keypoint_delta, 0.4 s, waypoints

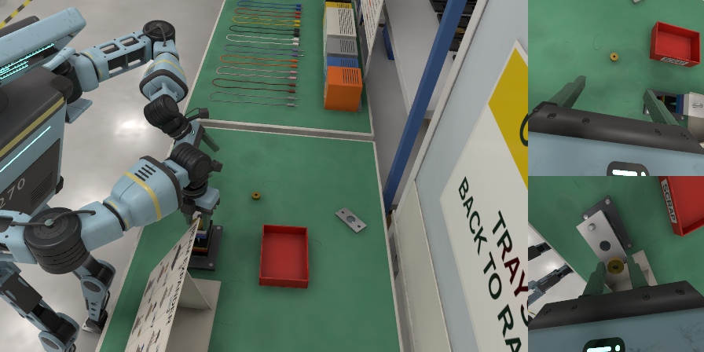R -135 881 707, 1 100 -1, 93 -1 -36, 37. L -119 883 940, 61 79 -6, -9 0 -100, 103. Base. Camera 1041, 3 71 71, 100 -4 0

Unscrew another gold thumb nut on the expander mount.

R500500500538500534462500466 L500500500 B500500500
